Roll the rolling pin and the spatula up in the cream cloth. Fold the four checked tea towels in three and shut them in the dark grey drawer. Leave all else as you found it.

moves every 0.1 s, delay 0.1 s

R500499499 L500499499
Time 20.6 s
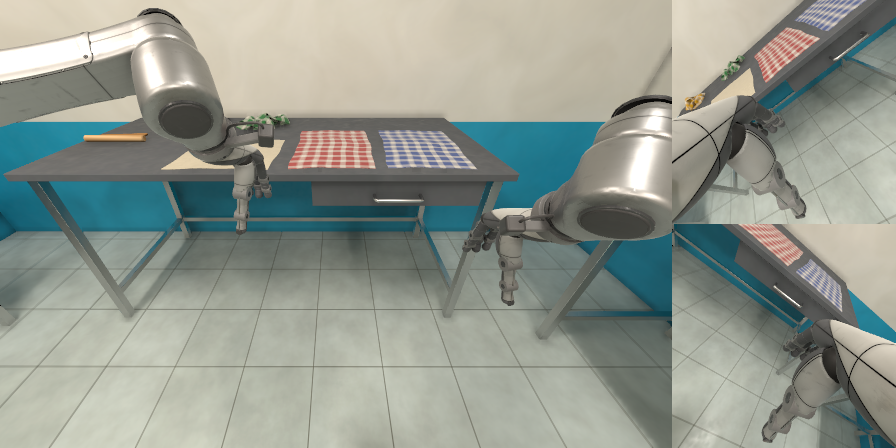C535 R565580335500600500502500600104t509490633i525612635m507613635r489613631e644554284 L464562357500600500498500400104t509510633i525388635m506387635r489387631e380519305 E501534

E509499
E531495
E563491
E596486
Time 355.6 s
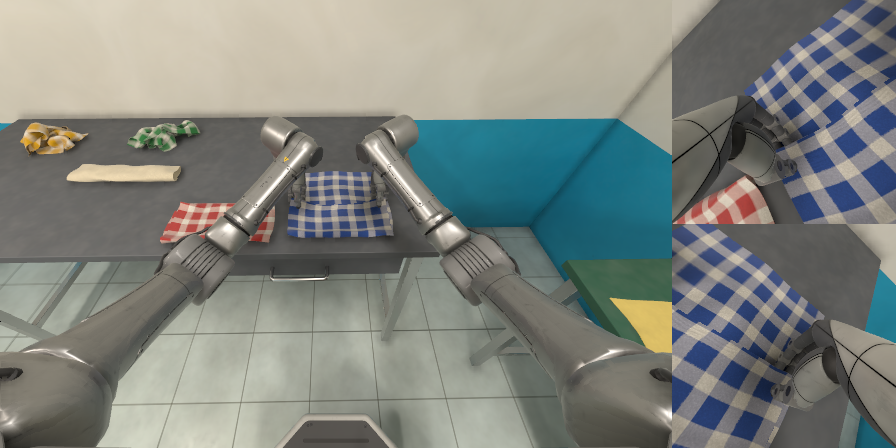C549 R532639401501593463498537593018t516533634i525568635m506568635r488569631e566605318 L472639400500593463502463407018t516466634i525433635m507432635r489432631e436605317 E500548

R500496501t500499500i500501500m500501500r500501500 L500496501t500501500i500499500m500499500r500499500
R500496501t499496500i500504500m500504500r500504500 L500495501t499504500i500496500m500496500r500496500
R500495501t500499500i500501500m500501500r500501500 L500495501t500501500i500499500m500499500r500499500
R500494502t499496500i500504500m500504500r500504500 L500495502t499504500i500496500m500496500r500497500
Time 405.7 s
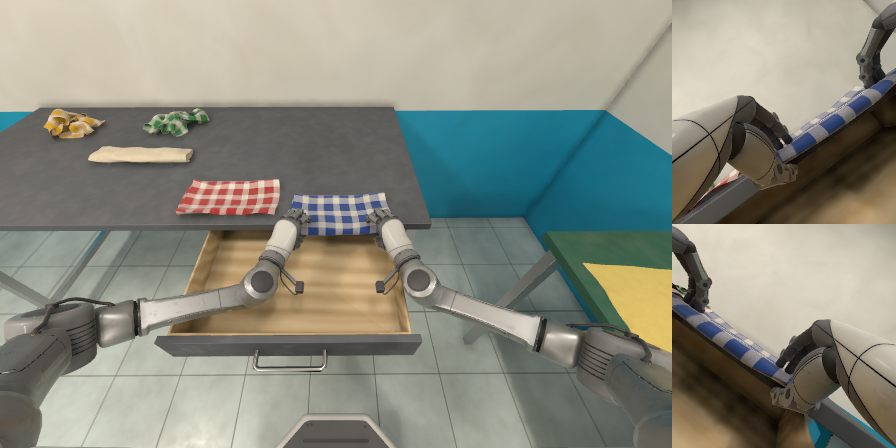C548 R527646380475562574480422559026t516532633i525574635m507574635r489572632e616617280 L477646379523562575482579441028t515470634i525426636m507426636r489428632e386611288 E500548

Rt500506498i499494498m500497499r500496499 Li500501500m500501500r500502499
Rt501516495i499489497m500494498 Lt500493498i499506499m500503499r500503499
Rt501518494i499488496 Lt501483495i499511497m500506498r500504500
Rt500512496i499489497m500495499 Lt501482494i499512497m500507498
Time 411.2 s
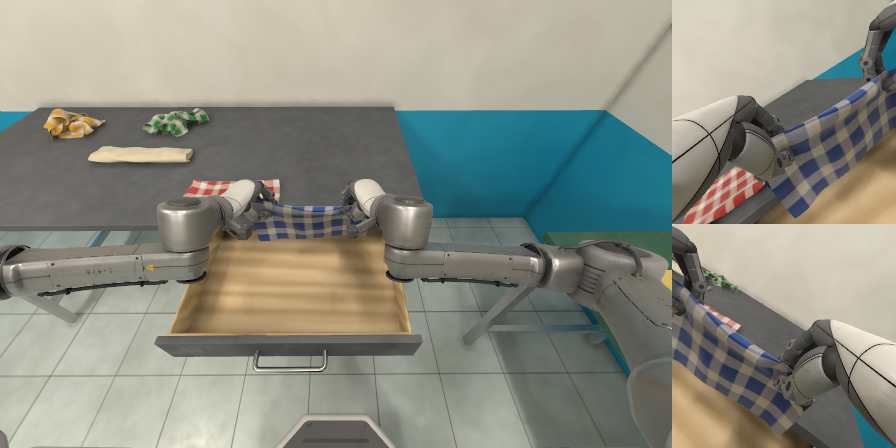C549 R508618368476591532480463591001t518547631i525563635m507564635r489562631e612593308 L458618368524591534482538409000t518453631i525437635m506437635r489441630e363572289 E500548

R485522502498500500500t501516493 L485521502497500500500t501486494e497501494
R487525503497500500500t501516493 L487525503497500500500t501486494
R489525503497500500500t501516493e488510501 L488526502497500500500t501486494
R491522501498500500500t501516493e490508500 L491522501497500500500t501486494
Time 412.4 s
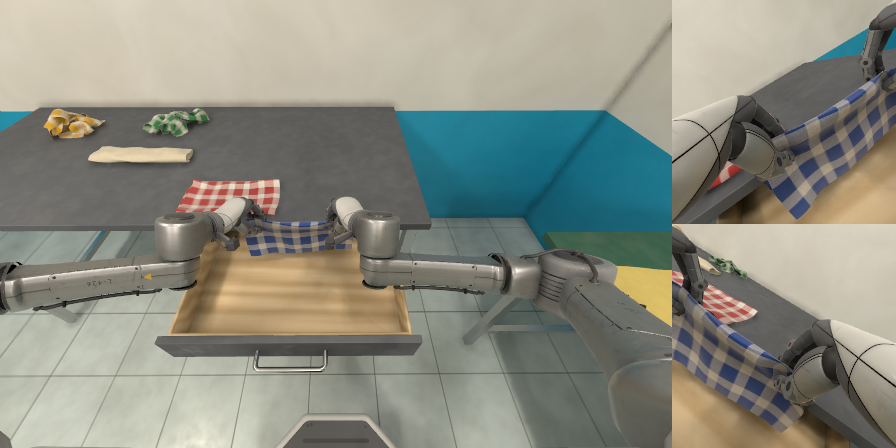C549 R499634370476594526480469593001t518547631i525563635m507564635r489562631e602602309 L449634370524593527482532407000t518452631i524436635m506437635r489441630e361576284 E500548

R502499498t501516493 L502498499t501485493
Rt501516493 Lt501485493m500507497
R501499499t501516493 Lt501485493
Rt501516493 Lt501485493
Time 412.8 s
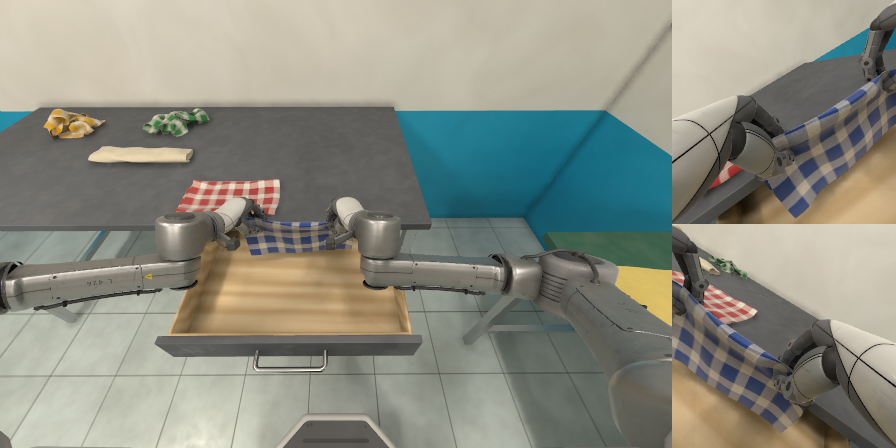C549 R499634370476593526480469593001t518547631i525563635m507564635r489562631e602602309 L449634370524593527482532407000t518452631i524436635m507437635r489441630e361576284 E500548

Rt501516493 Lt501485493
Rt501516493 Lt501485493
Rt501516493 Lt501485493
Rt501516493 Lt501485493
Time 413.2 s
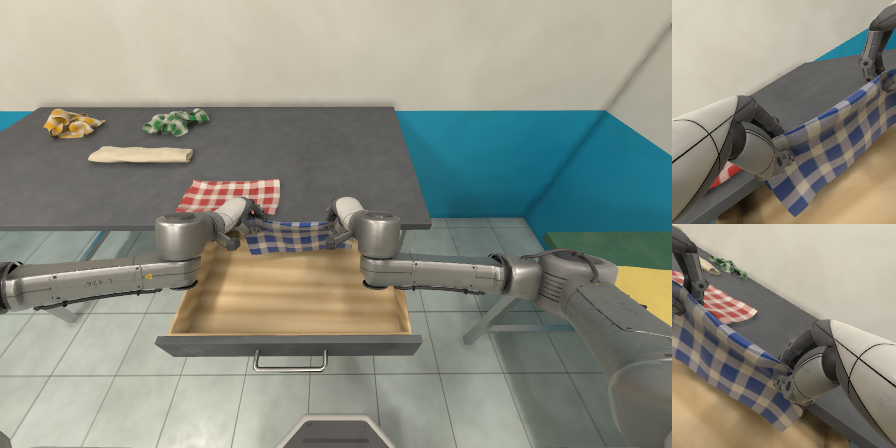C549 R499634370476594526480469593001t518547631i525563635m507564635r489562631e602602309 L449634370524593527482532407000t518452631i524436635m507437635r489441630e361576284 E500548

Rt501516493 Lt501485493
Rt501516493 Lt501485493
Rt501516493 Lt501485493
Rt501516493 Lt501485493
Rt501516493 Lt501485493
R501508499499500500500t501516493 L501508499498500500500t501485493
R501522499497500500500t501516493 L501522499496500500500t501485493
R501526499496500500500t501516493 L500526499496500500500t501485493
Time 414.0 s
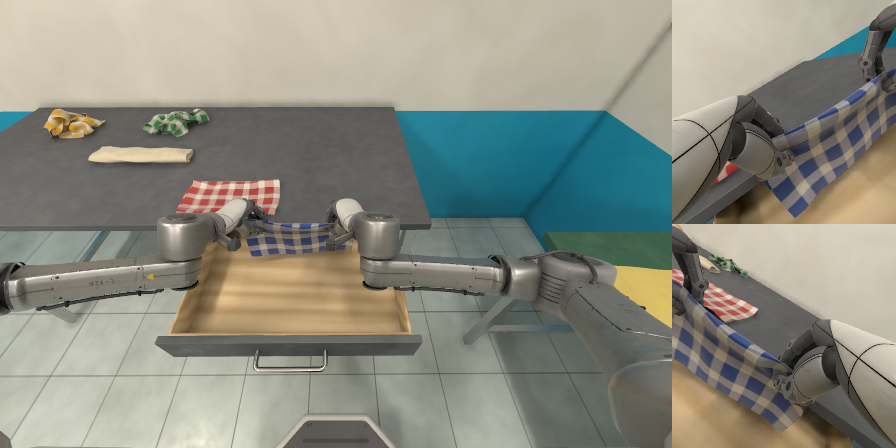C549 R499637370476594525480470593001t518547631i525563635m507564635r489562631e602602309 L449637370524594525482530406000t518452631i524436635m507437635r489441630e361576284 E500548

R501521497497500500500t501516493 L500520497497500500500t501485493
R501514494498500500500t501516493e500504497 L500514494t501485493
R501511491498500500500t501516493e501503498 L501511491498500500500t501485493
R501511489497500500500t501516493e501504496 L501511489497500500500t501485493
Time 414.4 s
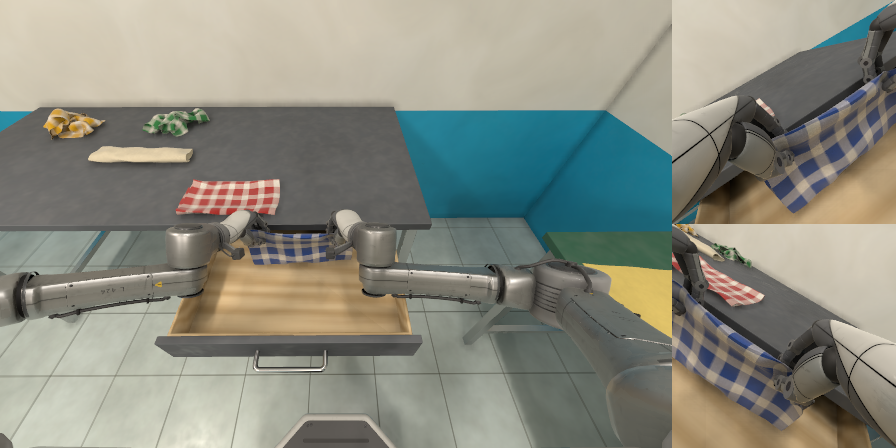C549 R499646368476595521480474594001t518547631i525563635m507564635r489562631e601606306 L449646368524595521482526405000t518453631i524436635m507437635r489441630e363581283 E500548

R501512487497500501500t501516493e501506494 L501512487497500501500t501485493
R501512485497500500500t501516493 L501512485497500501500t501485493
R501513483496500500500t501516493 L501512483497500500500t501485493e499502497
R501514482496500500500t501516493 L500513482496500500500t501485493
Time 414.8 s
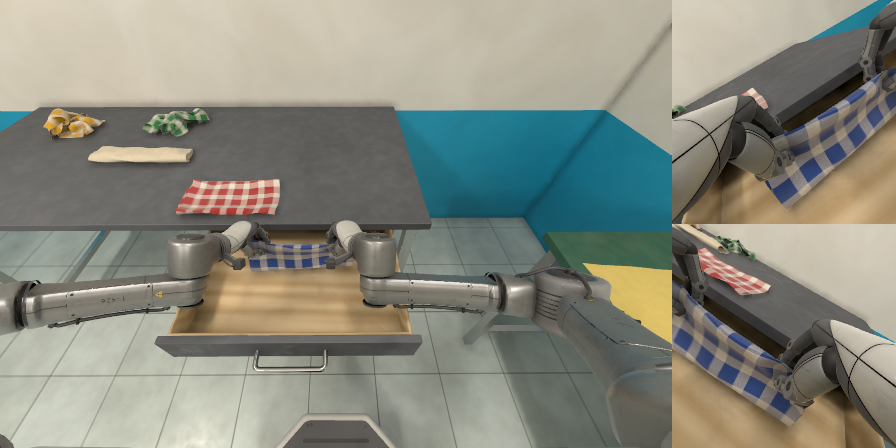C549 R499651363476596516480479596001t518547631i525562635m507564635r489562631e601608304 L449651362524596517482521404000t518453631i524437635m507437635r489441630e362583282 E500548

R501515481496500500500t501516493 L501515481496500500500t501485493
R501515481497500500500t501516493 L501516480496500500500t501485493
R501515481497500500500t501516493 L501515480497500500500t501485493
R501514481497500500500t501516493 L500514481497500500500t501485493
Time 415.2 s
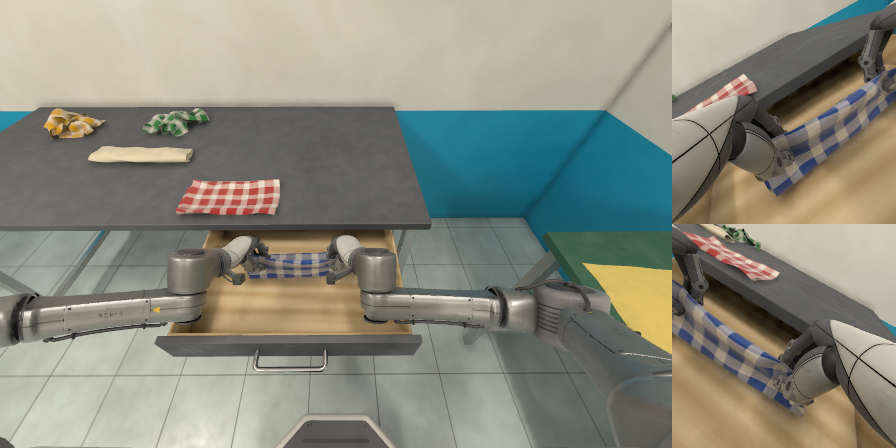C549 R499658354476596511480484597001t518547631i525562635m507564635r489562631e602612300 L449658354524596511482516403000t518453631i524437635m507437635r489441630e362585279 E500548

R501513481t501516493e501506493 L500513483t501484493
R501512483498500500500t501516493 L501512484498500500500t501484493
R501511485498500500500t501516493 L501511484498500500500t501484493
R501510486498500500500t501516493 L500510486t501484493
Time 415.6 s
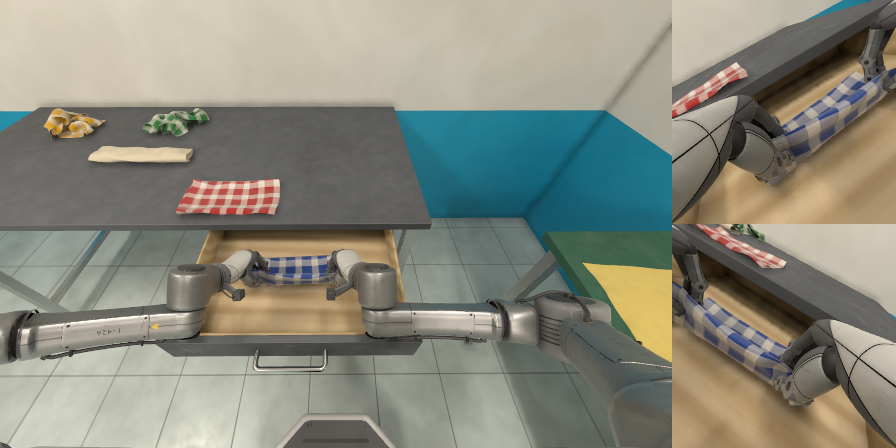C549 R499664347476597508480487597001t518547631i525562635m507564635r489562631e603615296 L450664347524597508482513403000t518453631i524437635m507437635r489441630e361588275 E500548

R500508488t501516493 L500507488499500500500t501484493
R500505492499500500500t501516493 L500504492499500500500t501484493
Rt501516493 Lt501484493
Rt501516493 Lt501484493
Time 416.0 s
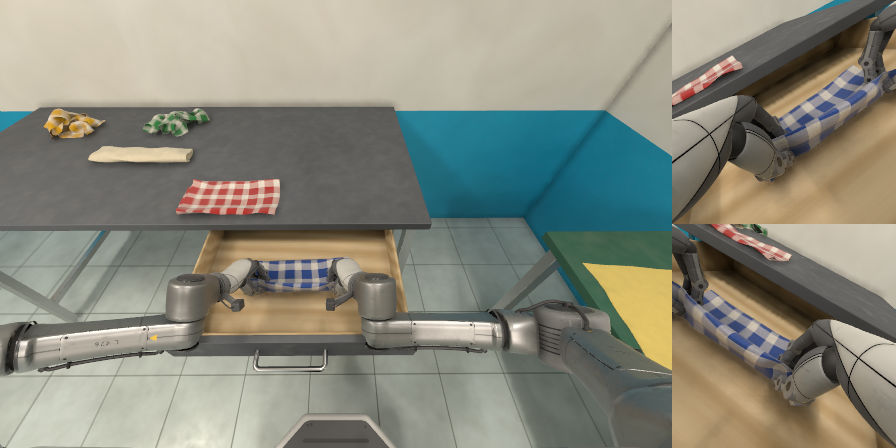C548 R499667343476597506480489597001t518547631i525562635m507564635r489562631e603618293 L449667343524597507482512402000t518453631i524437635m507437635r489441630e361590272 E500548

Rt501516493 Lt501484493
Rt501516493 Lt501484493
Rt501514494i498488496m499494498 Lt500488495i499513496m499506498
R501499499t501513495 Lt500490496i499511496m499505498r500499501
R501499498t500510496i498490496m499495498r500499500 L501500498t500492497i499510496m500504498
Rt499503499i499495498m500497499r500501500 L501499497t499499500i499505498m500502499r500498501
R501499497t498491502i499503500m500502500r500505501 Lt498509502i500498500m500497500r500494501
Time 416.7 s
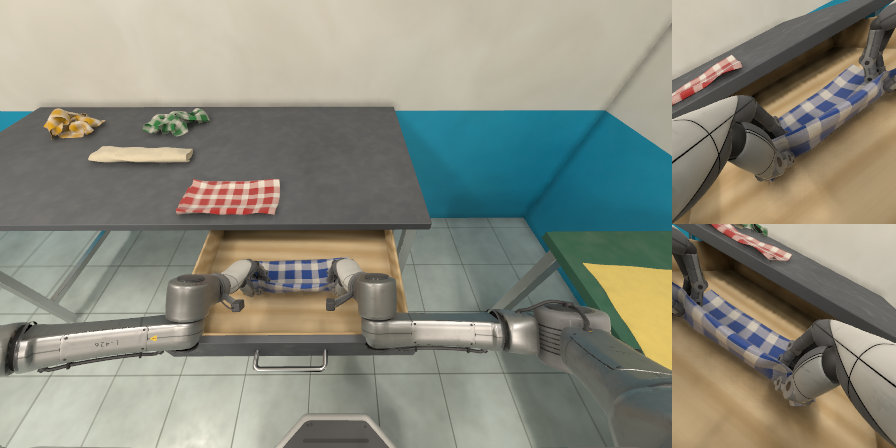C549 R499667343476597506480489597001t518546632i525562635m506564635r489562631e603618293 L449667342524597507482511402000t518454632i525437635m507437635r489440631e361590272 E500548

Rt498489502i500504500 L500499498t498511502i500497500
R501499497t498488503i500506501m500504501r500505500 L500499497t498511502i500495500m500496500r500495500
R501498497t499494501 L501498497t499506501
R501498497t499496500i500503500m500503500r500503500 L501497497t499504500i500497500m500497500r500497500
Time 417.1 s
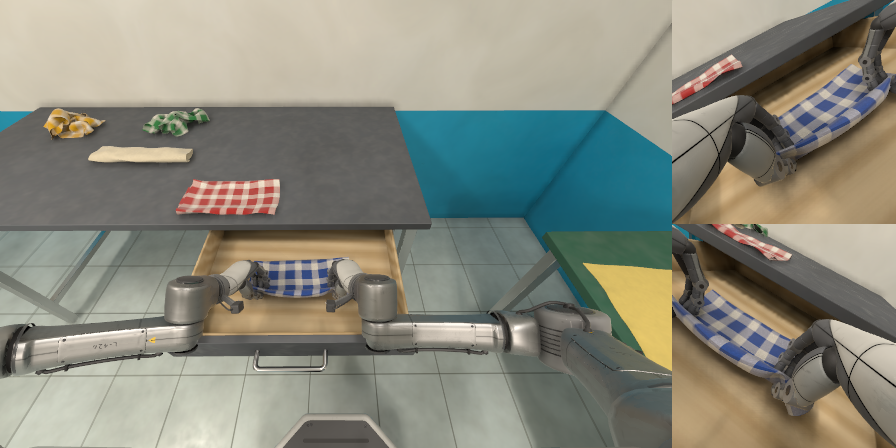C549 R499667342476597506480489597017t516534634i525567635m506567635r489567631e603618292 L449667342524597507482511402016t516465634i525434635m506434635r489433631e361590272 E500548

R500497497i500502500 L501497497t500502500i500497500r500497500e500496504
R500497497i500502500m500502500r500502500 L501497497t499503500i500496500m500496500r500496500e500496504
R500497497 L501496497e500497502
R501496497t499497500i500503500m500504500r500504500 L501496497t499504500i500497500m500496500r500496500e500499500
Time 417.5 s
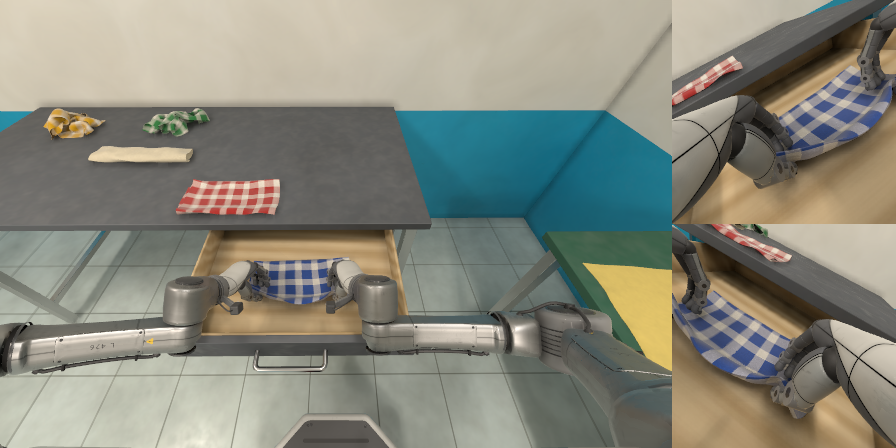C549 R499666341476597506480489597022t515532634i525570636m506569635r489570631e603618292 L449666341524597507482511402023t515469634i525430635m506430635r489429631e360589272 E500548

R501496497i500503500 L501496497t500502500
R501495497t499497500i500503500m500503500 L501495497t499504500i500497500m500496500r500496500
R500494497501500500500 L500493497501500500500t500502500r500498500
R500492497502500500500t500497500i500503500m500503500r500503500 L500492497t499504500i500496500m500497500r500497500
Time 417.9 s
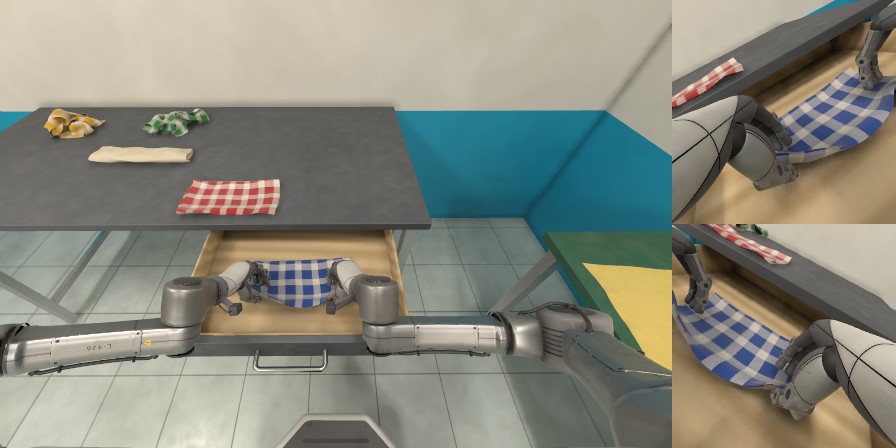C549 R499664340476597506480489597029t515528634i525573636m506573635r489574631e603618292 L450664340524597507482511402030t515472634i525426635m506426635r489425631e360589272 E500548

R501490497502500500500m500502500r500502500 L500490497502500500500t500502500
R501488497t500497500i500503500m500503500r500503500 L501488497t499504500i500496500m500497500r500497500
R501487498502500500500t500499500i500501500m500501500e502495505 L501487498502500500500t500502500i500498500
R500485499503500500500t499497500i500503500m500503500r500503500 L501485500502500500500t499504500i500497500m500496500r500497500
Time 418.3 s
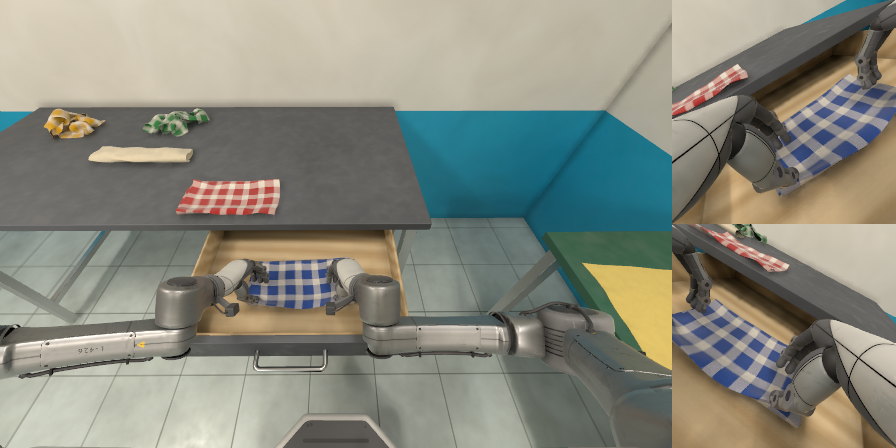C548 R499660339476597508480487597034t514526634i525576636m506576635r489577631e604618292 L449660339524597509482514403038t514476634i525422635m506422635r489422631e359587270 E500548

R500483501504500500500t500498500i500502500m500502500 L501483501503500501500t500501500m500498500
R501481503504500500500t499497500i500503500m500503500r500503500 L500481503505500501500t499504500i500497500m500497500r500496500
R501479506504500500500t500499500i500501500r500501500 L501478505505500500500t500501500r500498500
R501477508505500500500t499497500i500503500m500503500r500503500e501491510 L501477507505500500500t499504500i500497500m500497500r500497500e498490505
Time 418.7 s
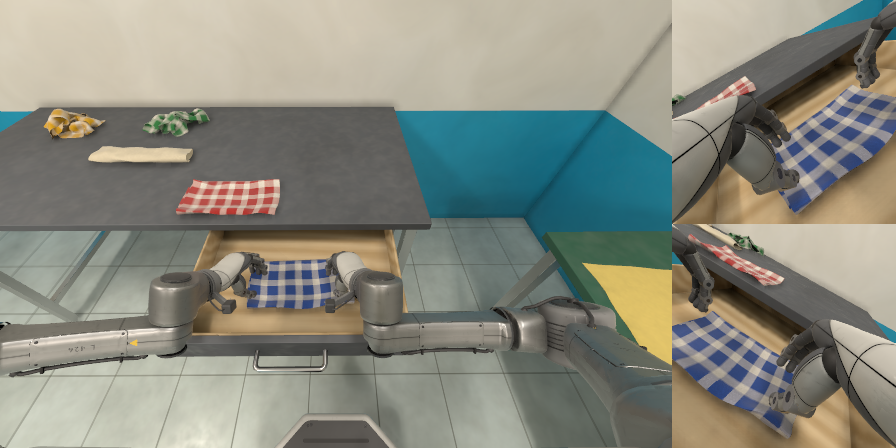C548 R499653341476596514480481596040t514523634i525579636m506579635r489580631e604616294 L449653340524596515482519404044t514479634i525419635m506419635r489418631e358585270 E500548

R500477509505500500500t500499500i500501500m500502500r500501500 L501477509505500500500t500501500i500499500r500499500
R501477510505499499500t499497500i500503500m500502500r500503500 L501477511505500501500t499504500i500497500m500497500r500497500
R503476512505499498500t500499500i500501500r500501500 L503477513505501502500t500501500i500499500r500498500
R507476516505499498500t499496500i500503500m500502500r500503500 L505476515505501503500t499504500i500497500m500497500r500497500
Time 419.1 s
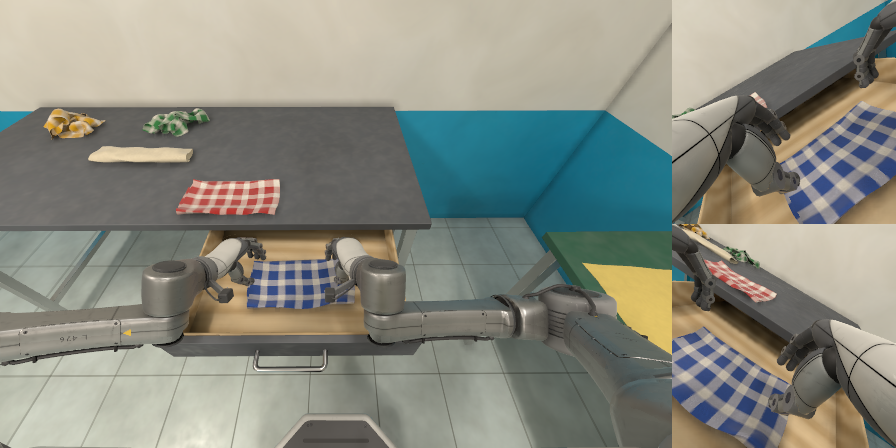C549 R500643345477595521479474594045t514521634i525582636m506582635r489582631e604612298 L449643345523595521482526405050t513482634i525416635m507416635r489416631e357580271 E500548

R510476519505499498500t500499500i500501500r500501500e507481513 L506475519505501503500t500501500i500499500m500499500r500499500
R512475522505499497500t499497500i500503500m500503500r500503500e509478514 L507475522505501503500t499503500i500496501m500497501r500497500
R514475523505499497500t500500499i500501500m500501500r500501500e510477512 L508475523505501503500t500501500i500499501m500499501r500499500
R516476523505499497500t499497500i500503500m500502500r500503500e512478510 L509475523505501503500t499503500i500497500m500497500r500497500
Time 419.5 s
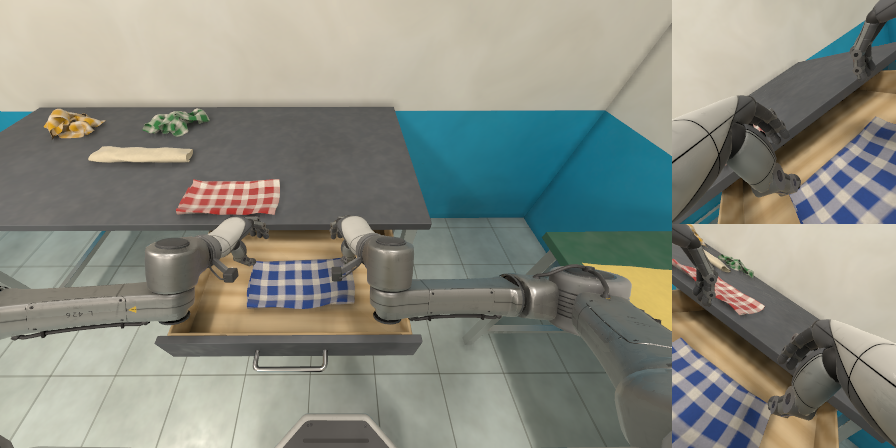C549 R504633355480594527476469592050t513518634i525584636m506584636r489585631e607605303 L452633354519594528479531408056t513485634i525413636m507413636r489413631e358577277 E500548

R516476523506499497500t500499500i500501500r500501500e512479508 L509476523506501503500t500501500i500500499m500499500r500499500
R516478522506499497500t499496501i500503500m500503500r500503500e511480506 L508478522506501503500t499503500i500497500m500497500r500497500
R514481520505499497500t500499500i500501500m500501500r500501500 L508480520505501503500t500501500i500499500m500499500r500499500
R512484517505499497500t500497500i500503500m500503500r500503500 L507483516505501503500t499503500i500497500m500498500r500497500
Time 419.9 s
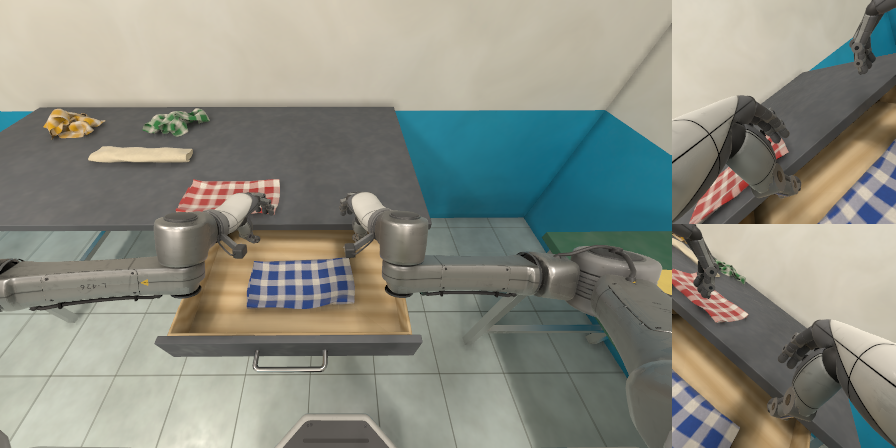C549 R510623365484593534473463589055t513515634i525587636m506587636r489587631e611596307 L455623364516593534476537411061t512487634i525411636m507410636r489410631e361574285 E500548

R510487513506499497500t499495500i500506500m500505500r500506500 L505487512506501503500t499506500i500494500m500495500r500494500
R506491507t499491500i500509500m500509500r500509500 L503491507505501503500t499509500i500491500m500491500r500491500
R503496502t498490500i500510500m500510500r500510500 L502496502t498510500i500490500m500490500r500490500
R501499500501500500500t498489500i500510500m500511500r500510500 Lt498511500i500490500m500489500r500489500
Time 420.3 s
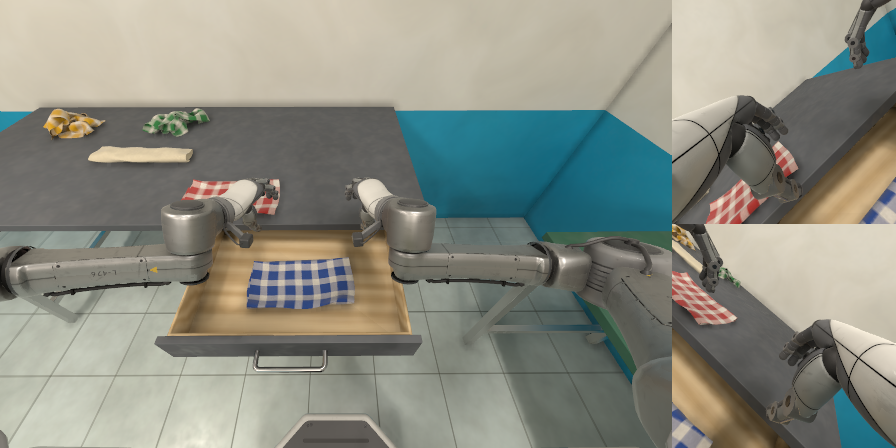C549 R514618370487591539471458586070t512508634i525594636m507594636r489595632e614591308 L456618370512591540473542414075t511494634i525403636m507403636r488403631e363573289 E500548

Rt498489500i500510500m500510500r500510500 Lt498511500i500490500m500490500r500489500
Rt498489500i500509500m500510500r500510500 Lt498510499i500491500m500489500r500490500
Rt499491499i500508500m500510500r500510500 Li500494500
Ri500506499 Li500497499r500497500
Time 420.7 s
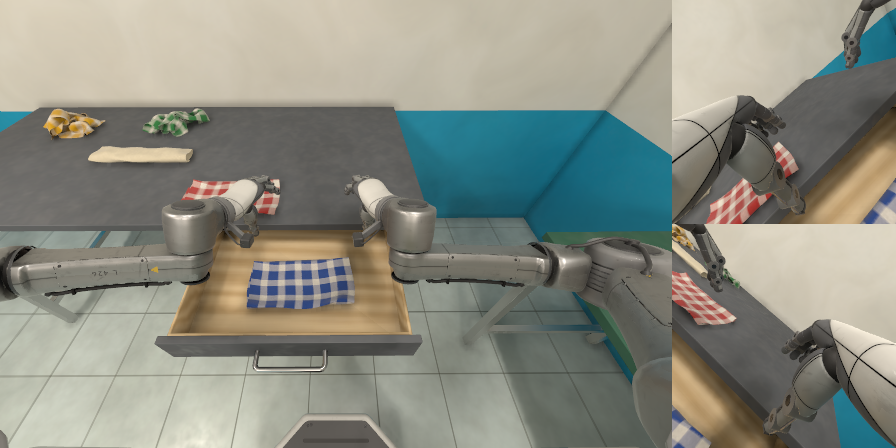C549 R514619370487591540471458586098t509494634i525608636m507608636r489608632e614591308 L456618370512591541473542414104t509509633i525389635m507389636r488389632e363573290 E500548

hold
B500504500
B500514500
B500527500
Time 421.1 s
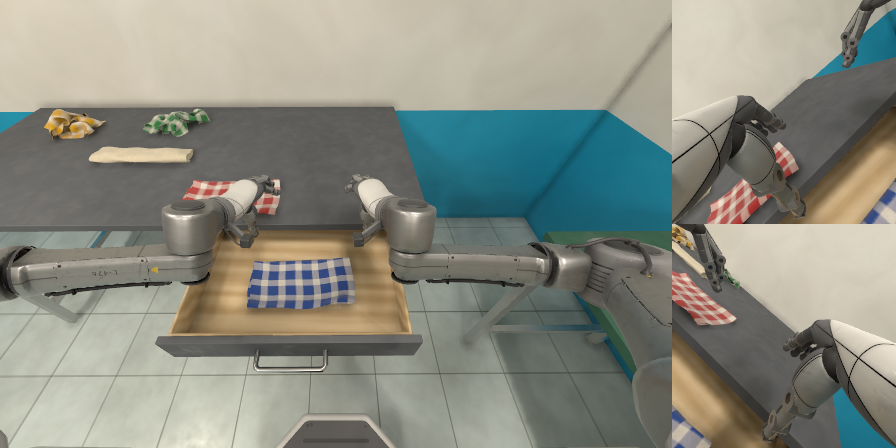C549 R513619370486591540471458586104t509490633i525612635m507613636r489613632e614591308 L456618370512591541472542414104t509510633i525392636m507387636r488387632e363573290 E500548

B500540499
B500550499
B499557500
B499561500
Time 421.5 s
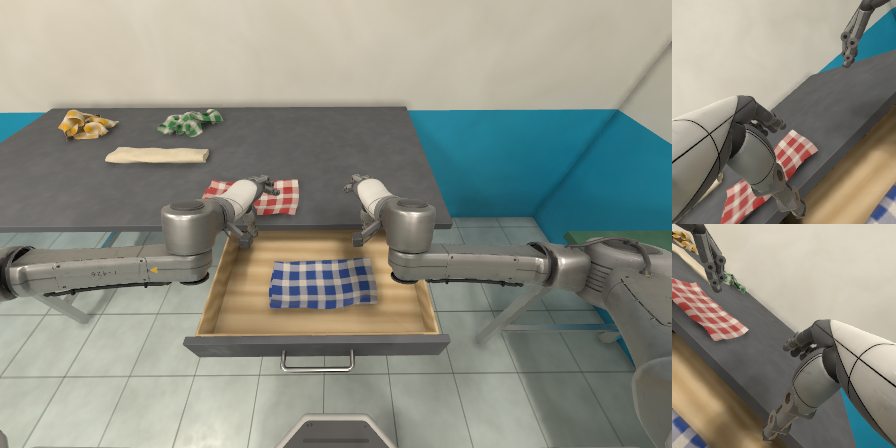C549 R513619370487591540471458586104t509490633i525612635m507613636r489613632e617591308 L456618370512591541473542414104t509510633i525392636m507387636r488387632e366573290 E500548

B500563499
B500560499
R501499499 B500554500
B500546500
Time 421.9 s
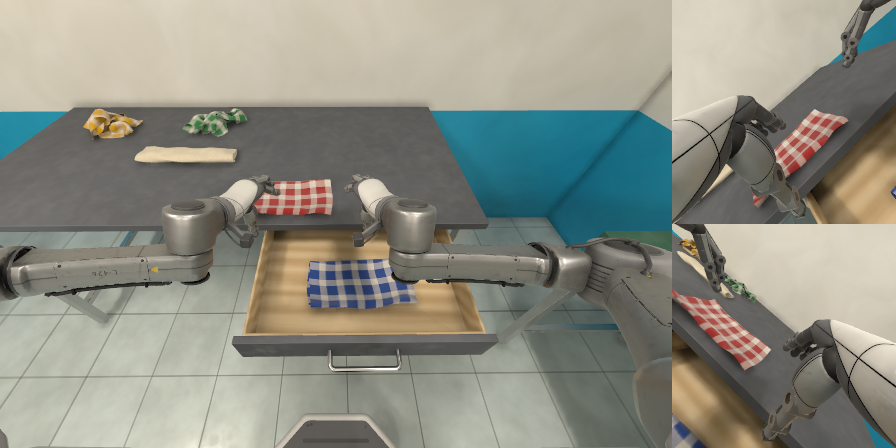C549 R514619370487591540471458586104t509490633i525612635m507613636r489613632e618591307 L457619370512591540473542414104t509510633i525392636m507387636r488387632e367573290 E500548

B500535500
B500523500
hold
hold
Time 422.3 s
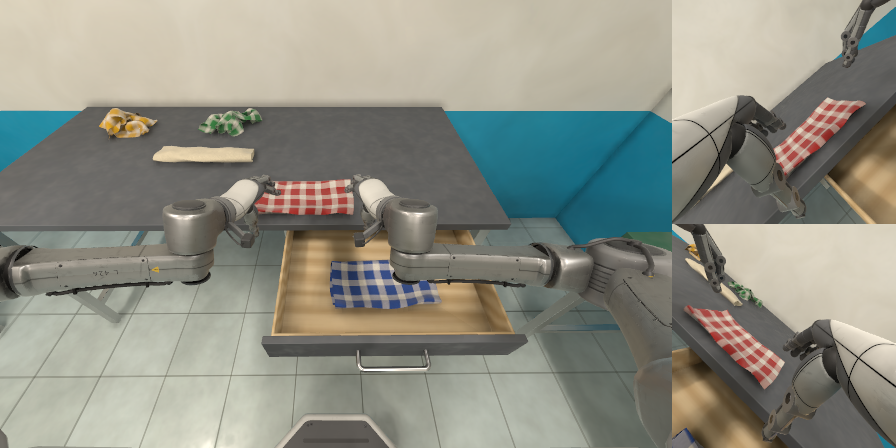C549 R515618370487591540471458586104t509490633i525612635m507613636r489613632e617591307 L457619370513591540473542414104t509510633i525392636m507387636r488387632e366573290 E500548

hold
hold
R497499499
hold
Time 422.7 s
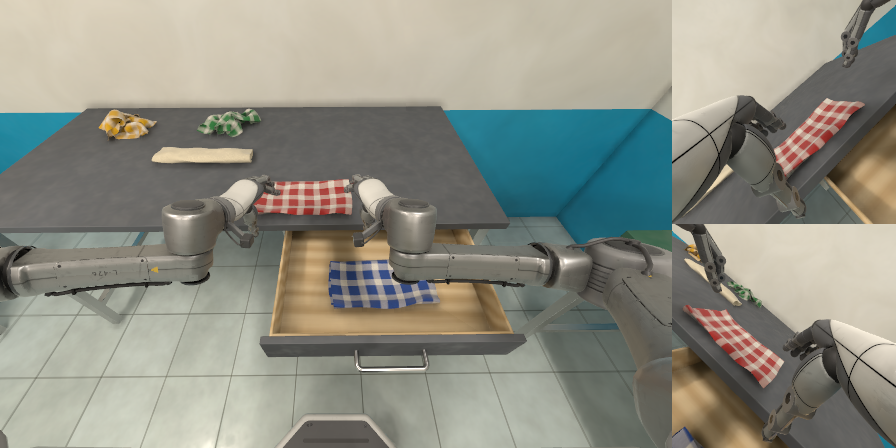C549 R514618370487591540471458586104t509490633i525612635m507613636r489613632e614591307 L456618370512591541473542414104t509510633i525392636m507387636r488387632e363573290 E500548

hold
hold
hold
hold
